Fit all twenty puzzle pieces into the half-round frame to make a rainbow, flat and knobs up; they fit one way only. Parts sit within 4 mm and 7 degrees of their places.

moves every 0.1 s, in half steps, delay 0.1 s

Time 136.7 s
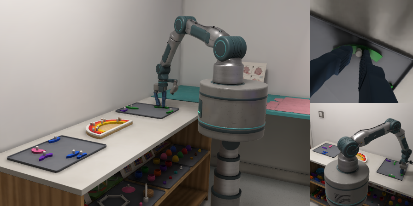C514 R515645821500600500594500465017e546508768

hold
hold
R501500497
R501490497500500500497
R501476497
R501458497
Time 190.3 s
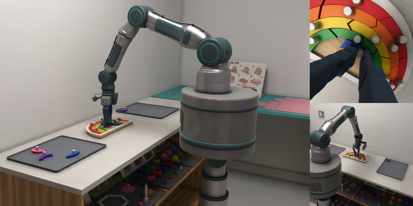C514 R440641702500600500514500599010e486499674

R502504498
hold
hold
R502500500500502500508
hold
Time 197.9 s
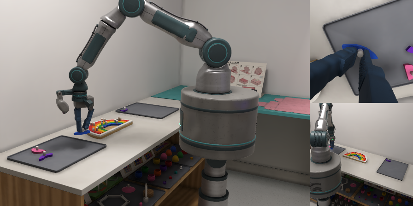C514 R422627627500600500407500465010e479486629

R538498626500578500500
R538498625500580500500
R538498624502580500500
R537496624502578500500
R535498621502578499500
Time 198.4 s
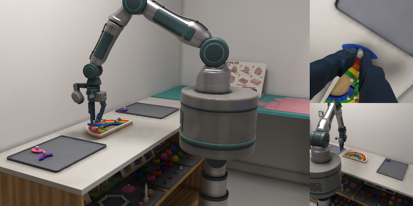C514 R431627660500600499407500536010e484484650

R533500613502572499500
R529506598502564499500
R523518573502548499500
R515530546503530500500
R507538521503514500500
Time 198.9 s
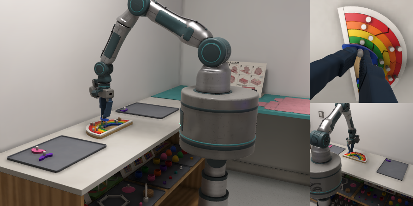C514 R438630686500600499441501580010e487488664

R504538505
R501532498
R502522497
R502510497
hold
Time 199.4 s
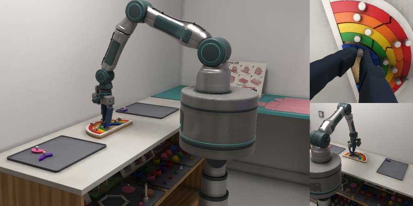C514 R438638687500600500444500583010e484493666

hold
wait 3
R501498496
R502498494
hold
hold
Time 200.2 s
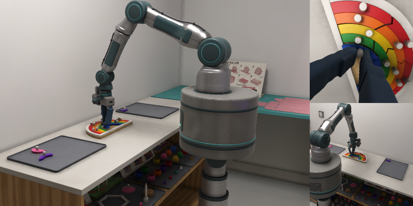C514 R438639687500600500443500582010e484493666

hold
R501498498
R501500498
R501504498
R501508498
R501508498
R501506498
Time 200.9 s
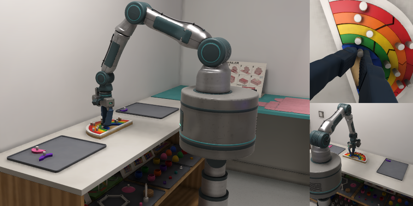C514 R438641687500600500443500582010e484495666

R499504497
R499504497
R499504497
R502504497
hold
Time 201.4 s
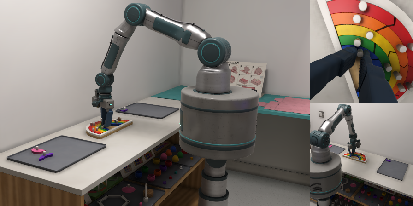C514 R438642686500600500443500583010e483496666

hold
R501500498
hold
R501500498500500500508
hold
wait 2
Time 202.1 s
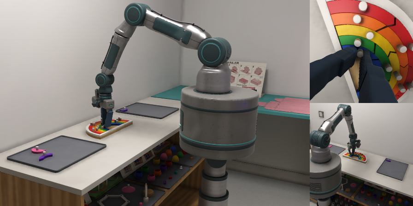C514 R438642687500600500444500583017e483497666

hold
R501490498
R501478498
R499458497
R496442488500494500500
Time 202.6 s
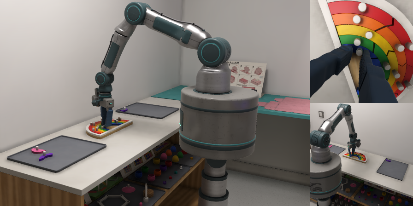C514 R438638686500600500444500583018e484493665

R481442458500478500500
R462454422500462500500
R449474396500450500500
R445488386500444500500
R442496383500440500500
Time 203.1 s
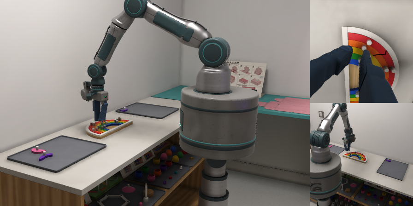C514 R428629666500600500419500558018e482488651

R443498381500440500500
R443498381498440501500
R443498383498440501500
R443498383498440501500
R443498382498442500500
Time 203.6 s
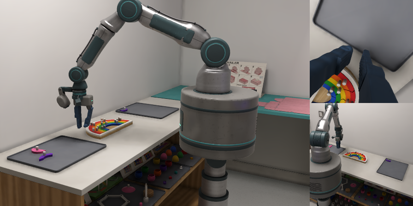C514 R412629635500600501400500506018e475494631

R443498381498442500500
R441498383498442502500
R443498386498442502500
R443500387498442501500
R444504395499444502500
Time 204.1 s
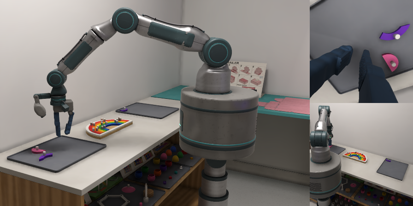C514 R396629604501600500411501454018e471507614

R448510405499450502500
R456520435499462502500
R466530466497474500500
R477528493
R489522506
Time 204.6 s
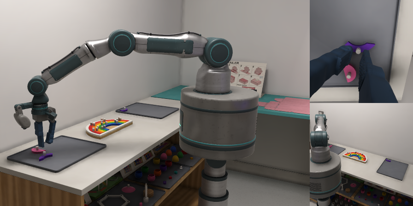C514 R384636589501600500429501429018e469529606

R499508507500500503500
hold
hold
R503498503
R504498501
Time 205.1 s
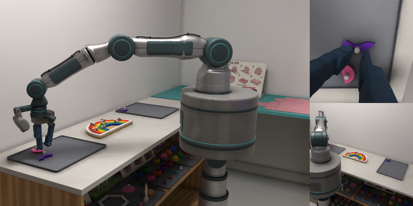C514 R384637590500600500429500429018e468530606

R511500497
R520504492500498500500
R517514494
R510522499
R504526501
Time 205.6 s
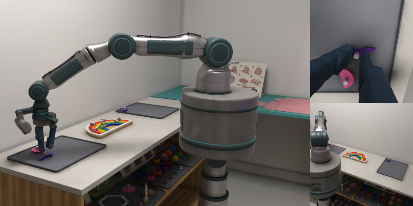C514 R387640588500600501430501428018e469530605

R503522503
R503516503
R503510503
R504504501
hold
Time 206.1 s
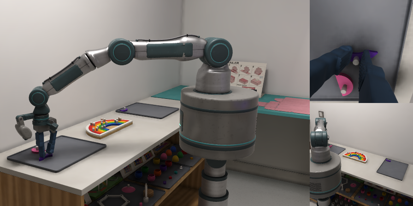C514 R387645589500600501430500429018e469534605

hold
R504500501500500500491
hold
hold
hold
R504498501
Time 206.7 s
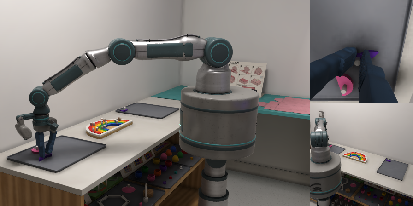C514 R387645589500600500430500429011e469534605

R504488501500500500497
R504474501
R503458500
R504450501
R503458503
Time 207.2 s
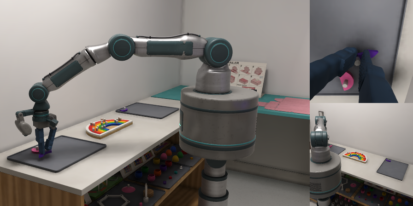C514 R387638588500600501430500429010e469528605

R503472503
R504486501
hold
hold
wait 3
R503496506
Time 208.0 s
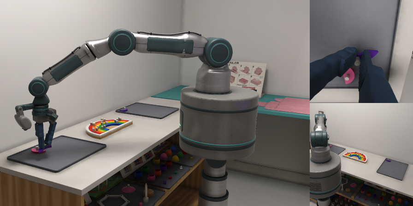C514 R387635588500600501430500429010e469525605

hold
R504496504
hold
hold
R506484509
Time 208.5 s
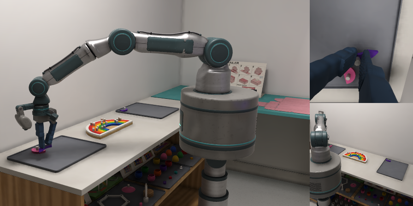C514 R387635589500600501430500429010e469524606

R513470519500504500500
R525462543499508501500
R537466568499512501500
R548474594499518499500
R557482607500520497500
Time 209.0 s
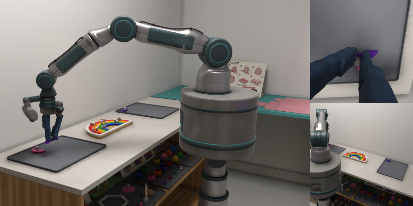C514 R395627605500600500423500436010e471508613

R563490614501522498500
R563494617500522500500
R564496619500522500500
R564496620501522498500
R565496617501522498500
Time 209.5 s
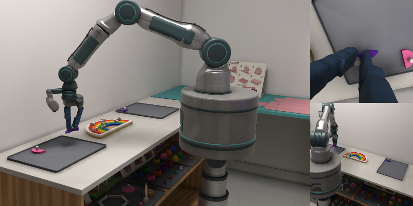C514 R412627636500600499412499453010e476493630

R563496617501522498500
R564496617503522499500
R564498619503522499500
R562498618500522500500
R562498616500522500500
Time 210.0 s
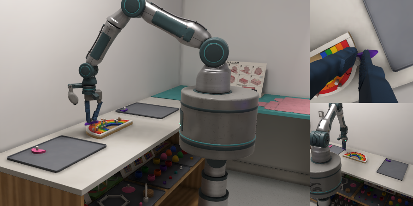C514 R426627664500600499405499470010e482486650

R562496616503522499500
R564498615502522499500
R560502608502522498500
R553506597502520498500
R540516572502514500500
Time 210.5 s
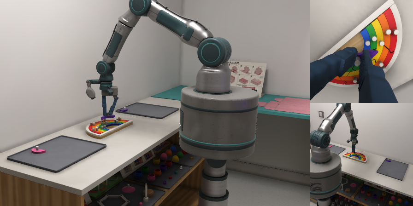C514 R443628696500600500400500491010e490485668

R527528547500510500500
R514536521
R506538506
R502534498
R502524498
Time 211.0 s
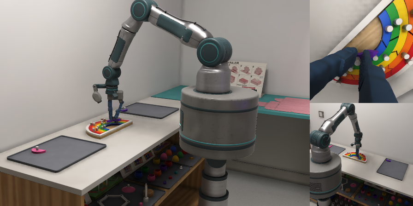C514 R445637700500600499400500494010e489492674

R502510498
R502502498502500500500
hold
hold
hold
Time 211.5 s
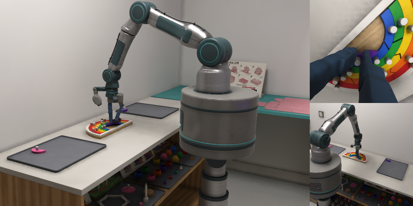C514 R445639700500600500400500494010e489494674

hold
R500496496
R498496494
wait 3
R502498500
R502500500
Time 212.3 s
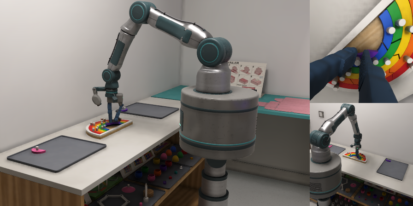C514 R445639700500600500400500494010e488494674

R500504500
R500508498
R502508500500502500500
R502506500
R502504502500502500500
